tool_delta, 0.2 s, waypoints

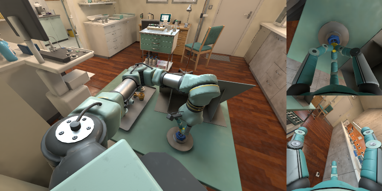R 529 313 -291, 41 7 91, 86 -37 -36, 142, tips 0 -82 147, 71 41 147, -71 41 147. L 184 447 269, -1 100 1, -70 -1 71, 6, tips 0 11 146, 10 -5 146, -10 -6 146. Base. Head 50 42. Camera 547, 0 67 74, 100 0 0

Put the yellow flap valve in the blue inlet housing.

R500500500 L500500505500500500494t500490495i487507492m513507492 E500500
